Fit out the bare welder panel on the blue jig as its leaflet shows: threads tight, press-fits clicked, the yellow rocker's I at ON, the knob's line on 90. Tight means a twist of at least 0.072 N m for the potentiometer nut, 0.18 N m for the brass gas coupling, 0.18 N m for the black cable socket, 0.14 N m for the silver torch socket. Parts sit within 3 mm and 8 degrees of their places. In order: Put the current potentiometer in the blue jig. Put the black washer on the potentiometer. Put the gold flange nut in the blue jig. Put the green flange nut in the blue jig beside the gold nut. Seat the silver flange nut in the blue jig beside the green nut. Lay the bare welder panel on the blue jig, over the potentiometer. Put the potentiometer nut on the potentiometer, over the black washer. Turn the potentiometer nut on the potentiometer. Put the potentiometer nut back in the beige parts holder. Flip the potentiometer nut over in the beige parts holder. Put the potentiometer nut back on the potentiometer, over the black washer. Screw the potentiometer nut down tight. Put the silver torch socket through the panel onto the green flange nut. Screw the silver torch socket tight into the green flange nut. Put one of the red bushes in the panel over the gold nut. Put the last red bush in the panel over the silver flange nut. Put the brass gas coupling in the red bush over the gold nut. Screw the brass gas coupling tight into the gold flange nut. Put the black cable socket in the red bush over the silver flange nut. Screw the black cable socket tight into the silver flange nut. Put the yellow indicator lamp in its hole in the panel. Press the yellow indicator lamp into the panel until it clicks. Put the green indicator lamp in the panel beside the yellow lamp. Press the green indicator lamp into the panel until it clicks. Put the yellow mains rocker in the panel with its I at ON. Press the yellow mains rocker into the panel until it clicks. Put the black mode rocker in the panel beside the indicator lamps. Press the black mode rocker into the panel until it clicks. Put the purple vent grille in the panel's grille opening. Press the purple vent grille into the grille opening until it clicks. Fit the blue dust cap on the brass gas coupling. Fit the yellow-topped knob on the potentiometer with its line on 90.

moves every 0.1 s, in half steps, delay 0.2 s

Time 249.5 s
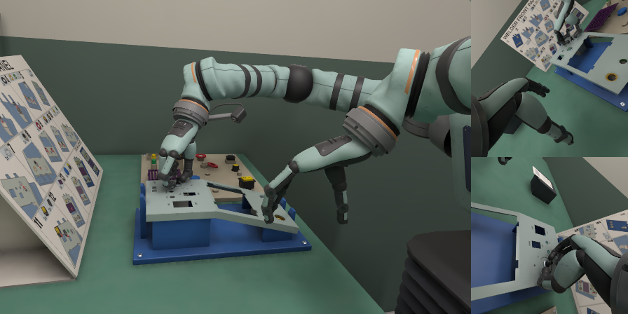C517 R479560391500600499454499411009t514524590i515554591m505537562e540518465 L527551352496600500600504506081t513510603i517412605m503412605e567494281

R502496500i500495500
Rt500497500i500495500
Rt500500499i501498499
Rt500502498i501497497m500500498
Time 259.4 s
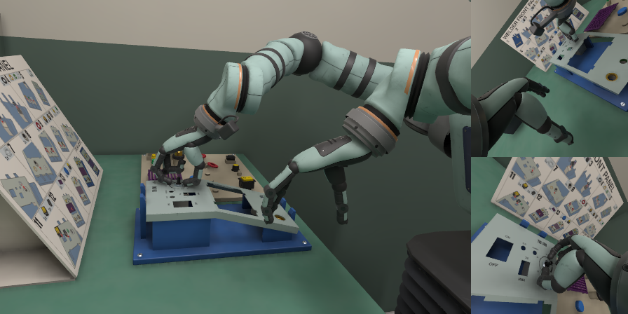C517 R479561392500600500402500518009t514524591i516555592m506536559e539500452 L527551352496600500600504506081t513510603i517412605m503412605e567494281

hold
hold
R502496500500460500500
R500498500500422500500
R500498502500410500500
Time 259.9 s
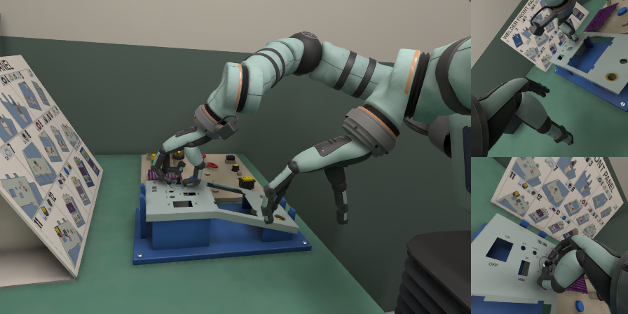C517 R479561392500600500402500518009t514524590i515555592m506536562e539500452 L527551352496600500600504506081t513510603i517412605m503412605e567494281

R500498500498406500500
R500496498498406500500
R500496500498414502500
R502498500498446502500
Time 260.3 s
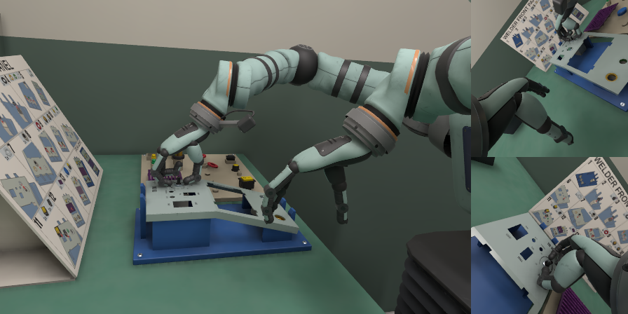C517 R479561392501600500410501456009t514524590i515555592m506536562e541508464 L527551352496600500600504506081t513510603i517412605m503412605e567494281

R502498500498480500500e497508496
hold
R504496499
Rt500503500i500497500
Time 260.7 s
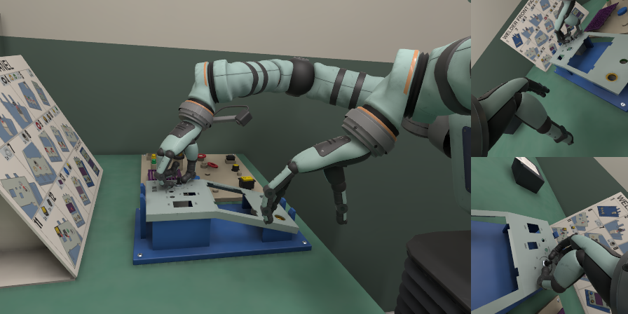C517 R479561392500600500436500423009t514524590i515555592m506536562e541513466 L527551352496600500600504506081t513510603i517412605m503412605e567494281

Rt500505500i500495500
Ri500495500
Ri500495500
Rt500497500
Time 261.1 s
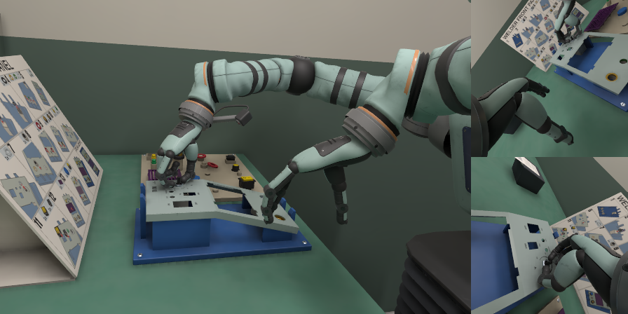C517 R479561392500600499436500423005t514527590i515552592m506536562e541513466 L527551352496600500600504506081t513510603i517412605m503412605e567494281

Rt501500499i501496498
Rt501501498m500500498
Rt501504498i501497498
Rm500500497
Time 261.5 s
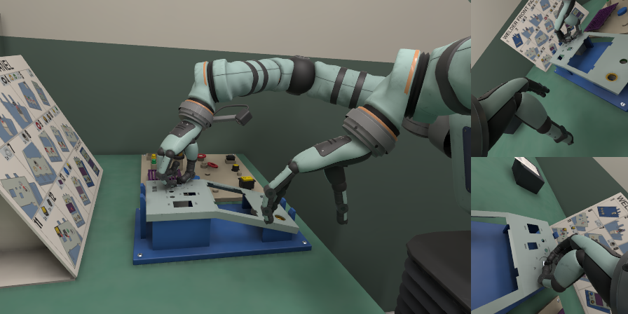C517 R479561391500600499436500423004t515526590i515549592m506536562e541513466 L527551352496600500600504506081t513510603i517412605m503412605e567494281

Rt500505499i500496499
Rt500506498i500495498m500500498
Rm500500498
R502498500500504500500t501507497i501493497m500500498
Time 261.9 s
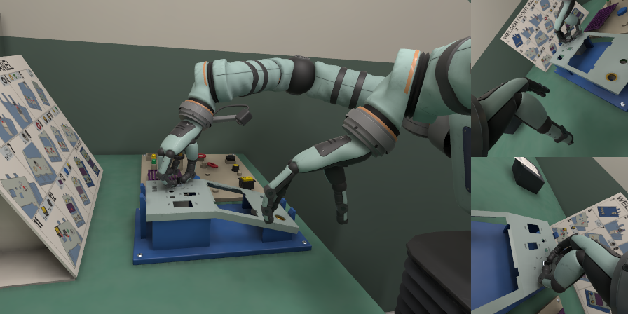C517 R479561392500600499436500423004t515526590i515549592m506536559e541513466 L527551352496600500600504506081t513510603i517412605m503412605e567494281

R502498500500520500500
R502498500500536500500t501509496i501492496m500500498
R502498502500544500500
R502498502500546500500t501510496i502491495m500500498
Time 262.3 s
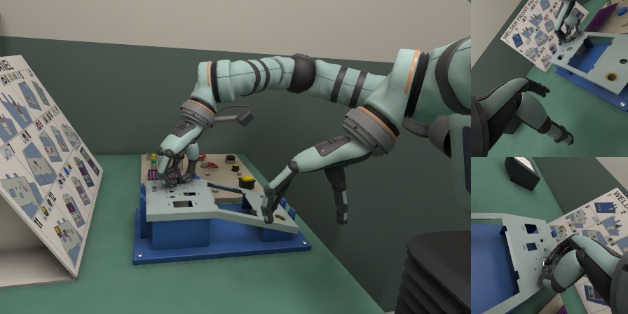C517 R479560392500600499428500430004t514526590i515549592m506536557e541512466 L527551352496600500600504506081t513510603i517412605m503412605e567494281

R502498500500546500500
R502498500500544500500t502511495i502490494m500501498
R502498502502544500500
R504498501502542500500
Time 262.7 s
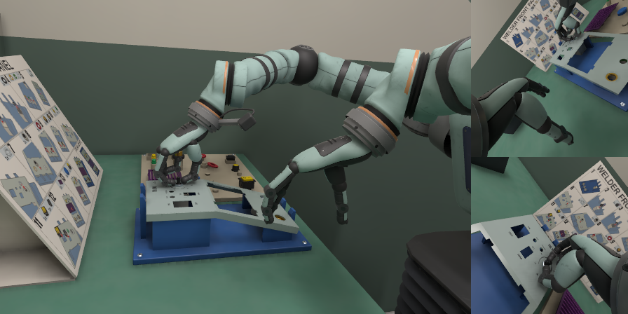C517 R479560392500600499409500459003t514527590i516549592m506536555e541507464 L527551352496600500600504506081t513510603i517412605m503412605e567494281

R504498499500526502500
hold
R502498500500502500500
hold
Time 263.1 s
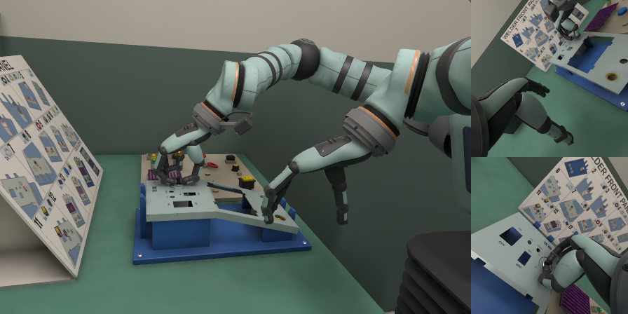C517 R479560392500600499402500482004t515527590i515549592m506537554e541504460 L527551352496600500600504506081t513510603i517412605m503412605e567494281

hold
Rt501508497i502492496m500500499
Rt500503499i500497499
Rt500499500i500501500m500500501
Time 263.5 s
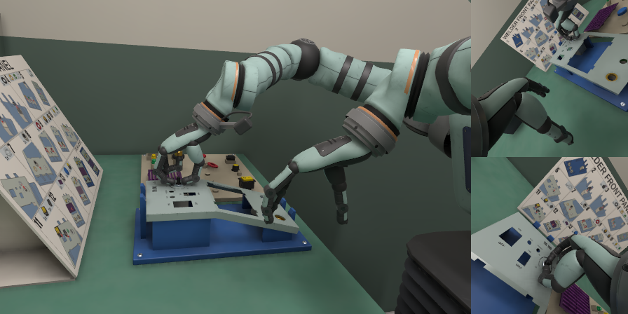C517 R479560392500600499402500482004t515527590i515549592m506537554e541504460 L527551352496600500600504506081t513510603i517412605m503412605e567494281

Rt500498500m500500501
Rt500497500i500503500
Rt500497500i499503500
Rt500497500i499505500m500500501
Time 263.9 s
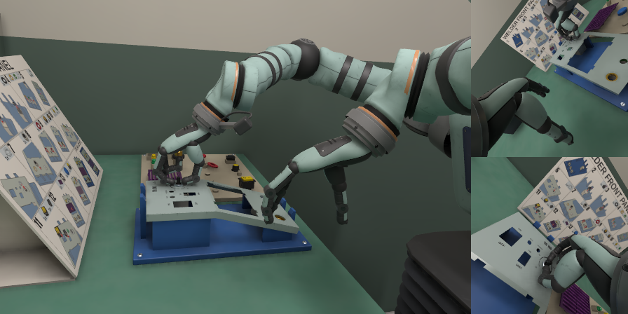C517 R479561392500600499402500482005t514526590i515549592m506537554e541504460 L527551352496600500600504506081t513510603i517412605m503412605e567494281

R502496502t500499500m500499504
Rm500500505
Rt500501500m500500505
Rm500500505
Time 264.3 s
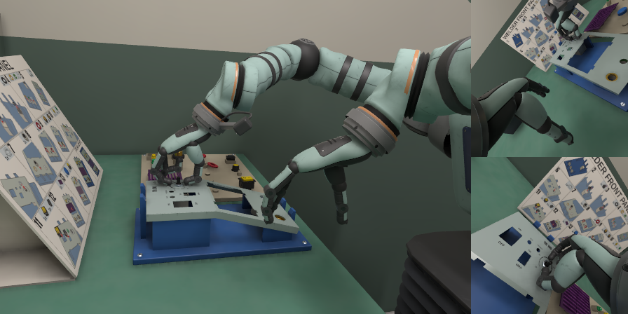C517 R479561392500600499402500482010t514523590i515554592m506537556e541504460 L527551352496600500600504506081t513510603i517412605m503412605e567494281

hold
hold
Rt501505500i501495500
hold
Rt500504500i501495500
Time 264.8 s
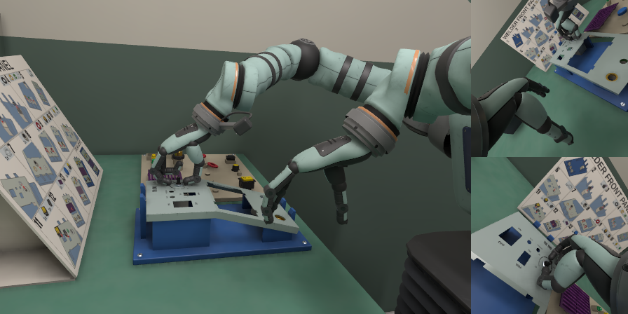C517 R479561392500600499402500482009t514524590i514555592m506537562e541504460 L527551352496600500600504506081t513510603i517412605m503412605e567494281

Ri501495500
Rt500497500i500499499
Rt500500499i500497498
Rt500502498m500500498
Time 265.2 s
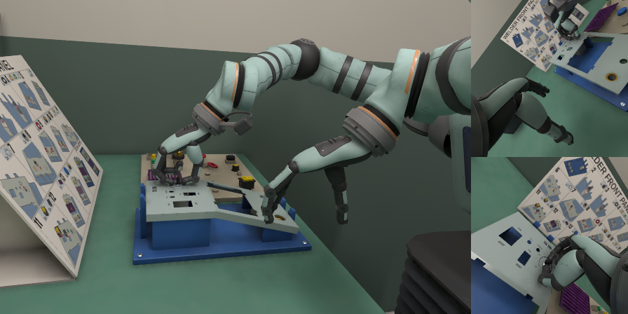C517 R479561392500600499402500482004t515527591i515550592m506537562e541504460 L527551352496600500600504506081t513510603i517412605m503412605e567494281

Ri500496499m500500497
hold
Rt501504499i501495498m500500497
Rt501505499i501494498m500500497
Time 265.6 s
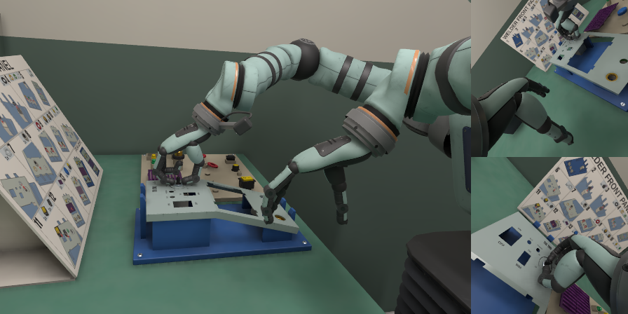C517 R479561392500600499402500482004t515526590i515549591m506537560e541504460 L527551352496600500600504506081t513510603i517412605m503412605e567494281

Rt500506498i501494497
hold
R502496500t500507497m500500497
hold
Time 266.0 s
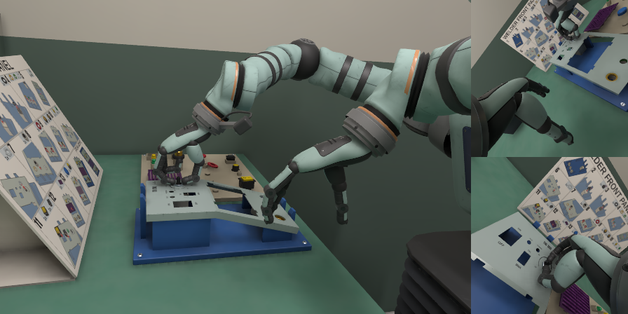C517 R479560392500600499402500482004t515526590i515548592m506537557e541504460 L527551352496600500600504506081t513510603i517412605m503412605e567494281

hold
R504494499
Rt501507497i501493496m500501499
R502494500
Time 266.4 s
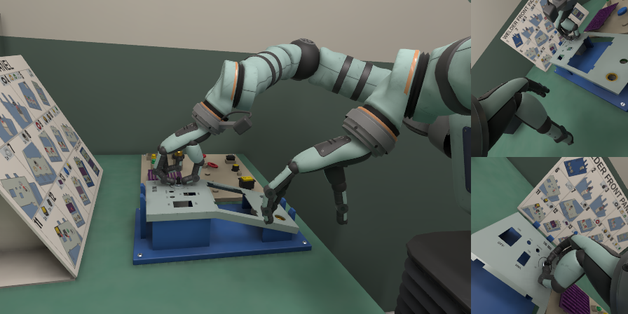C517 R479560392500600499402500482004t514526590i515548592m506537554e541504460 L527551352496600500600504506081t513510603i517412605m503412605e567494281

hold
hold
hold
hold
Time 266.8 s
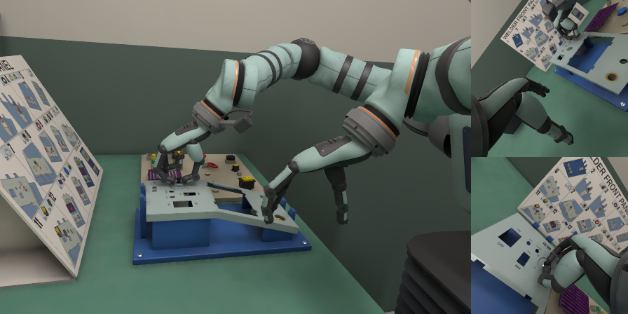C517 R479560392500600499402500482004t514526590i515548592m506538553e541503460 L527551352496600500600504506081t513510603i517412605m503412605e567494281

hold
R502494502
R502490502
R502488500
R502488500
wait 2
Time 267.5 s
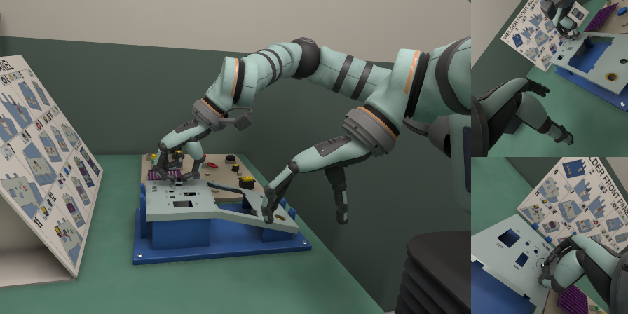C517 R479559392500600499402500482004t514526590i515548592m506538553e541503460 L527551352496600500600504506081t513510603i517412605m503412605e567494281

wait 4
R504498499
R504500499
R502500500
R502500500
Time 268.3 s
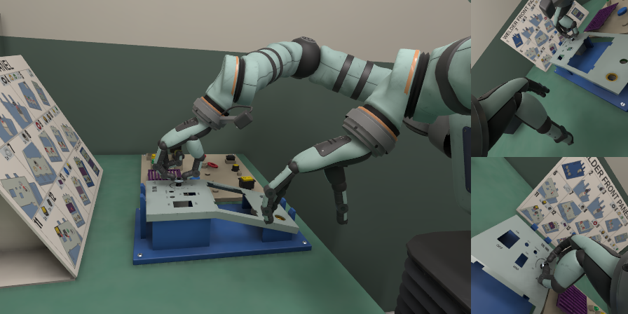C517 R479558392500600499402500482004t514526590i515548592m506538553e541503460 L527551352496600500600504506081t513510603i517412605m503412605e567494281

R502500502
R502500502
R502500500
R502502500
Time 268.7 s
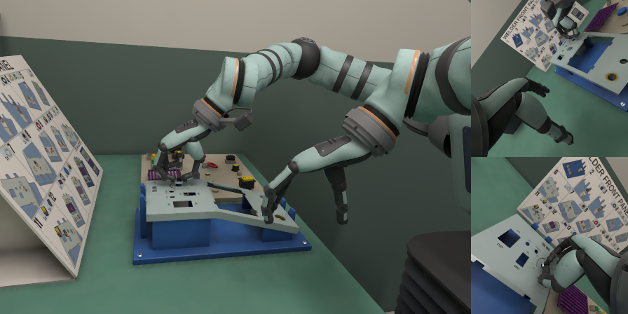C517 R479559392500600499402500482004t514526590i515548592m506538553e541503460 L527551352496600500600504506081t513510603i517412605m503412605e567494281

hold
R504500499
R504500499
hold
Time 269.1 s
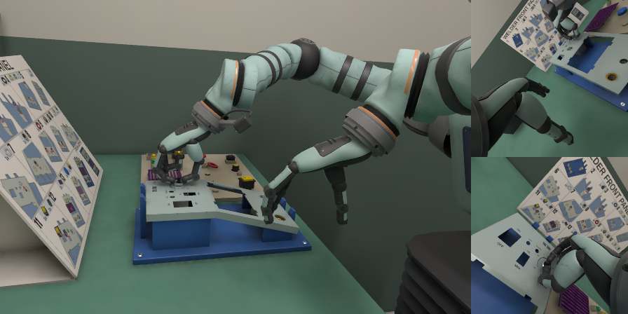C517 R479560392500600499402500482004t514526590i515548592m506538553e541504460 L527551352496600500600504506081t513510603i517412605m503412605e567494281

hold
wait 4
R502494500
R502488500
R502484502
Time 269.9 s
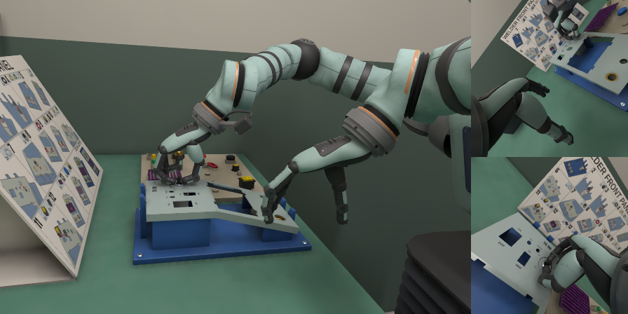C517 R479560392500600499402500482004t514526590i515548592m506538553e541504460 L527551352496600500600504506081t513510603i517412605m503412605e567494281

R502482502
R502478500
R505476505
R518490529500494500500
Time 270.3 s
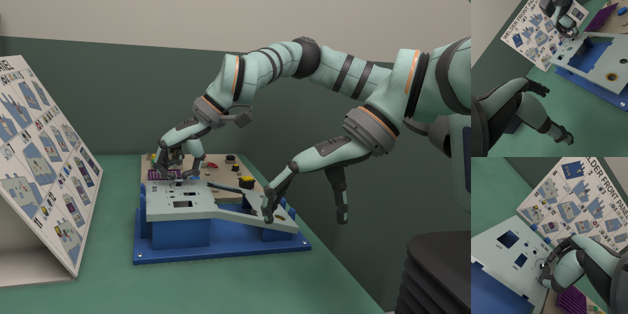C517 R479557392500600499402500482004t514526590i515548592m506538553e541503460 L527551352496600500600504506081t513510603i517412605m503412605e567494281

R530508557500486500500
R539518580500482500500e536508576
R545520591500482500500
R547522592502480498500
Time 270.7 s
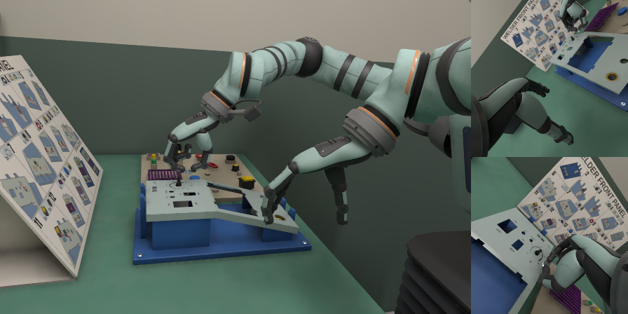C517 R483557400500600499403500476004t514526590i515548592m506538553e544502468 L527551352496600500600504506081t513510603i517412605m503412605e567494281

R547522592502480498500
R547522592500480500500
R548524594500480500500
R548524594502480498500
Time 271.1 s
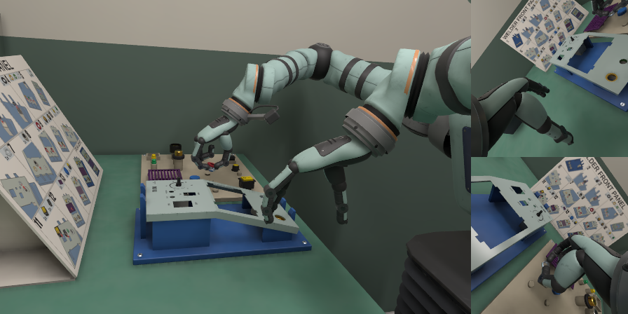C517 R493562421499600499408499462004t514526591i515548592m506538553e557505487 L527551352496600500600504506081t513510603i517412605m503412605e567494281

R547522590502480498500
R541518581500482498500
R536516568500484498500
R526510548500488500500
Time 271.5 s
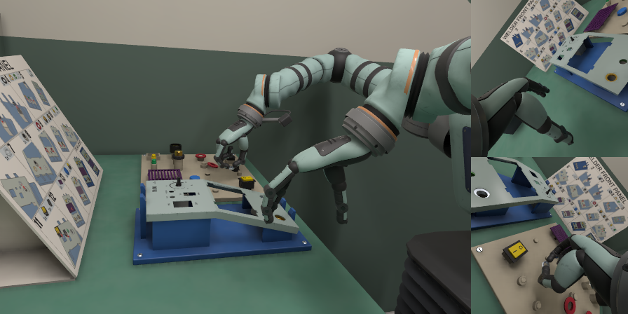C517 R503568441499600500414499448004t514526591i515548592m506538553e575506500 L527551352496600500600504506081t513510603i517412605m503412605e567494281

R516504529502494500500
R509502514
R506500507500498498500
hold
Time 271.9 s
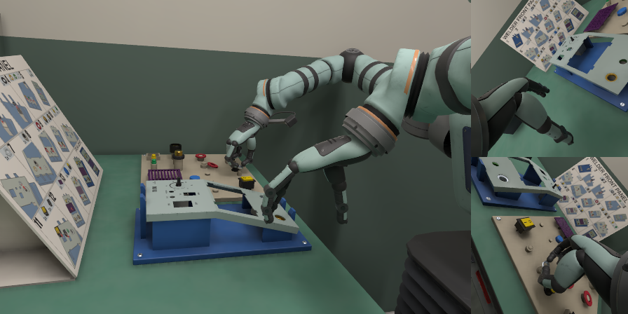C517 R508570450499600500418499442004t514526591i515548592m506538553e585506505 L527551352496600500600504506081t513510603i517412605m503412605e567494281

hold
hold
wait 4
R502498498
R500500498502500502500
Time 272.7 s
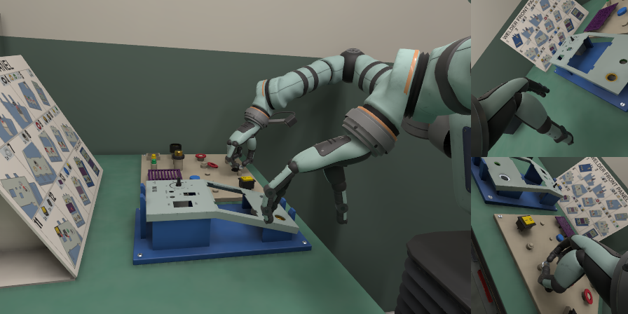C517 R508571451500600499419500441004t514526591i515548592m506538553e585506505 L527551352496600500600504506081t513510603i517412605m503412605e567494281

R500502498
R502506498
R502508500
R502506500
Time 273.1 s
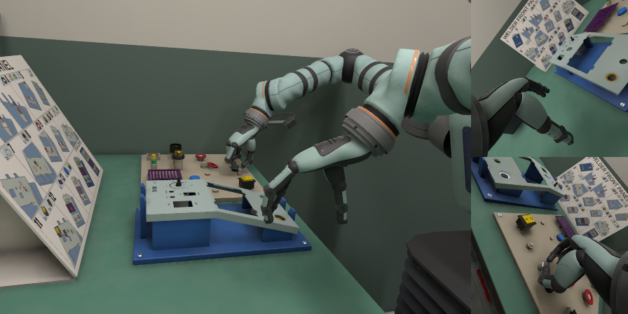C517 R508572451500600500419500441004t514526591i515548592m506538553e585506505 L527551352496600500600504506081t513510603i517412605m503412605e567494281

R502502498
hold
hold
Rt501505499i501495498
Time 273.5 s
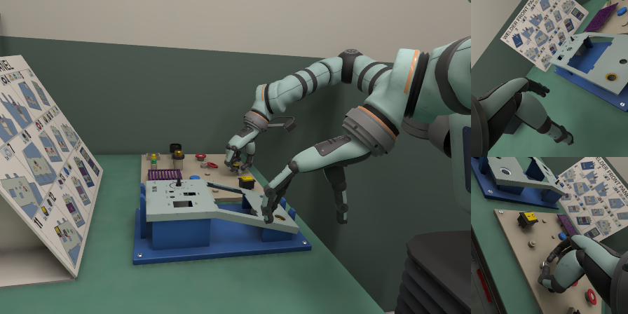C517 R508573451500600500419500441004t514526590i515548592m506538553e584507505 L527551352496600500600504506081t513510603i517412605m503412605e567494281

Rt500501499i500499499
Rt500499500i500501500
Rt500498500i500502500
Rt500497500i500503500
Rt500496500i499505500m500500501
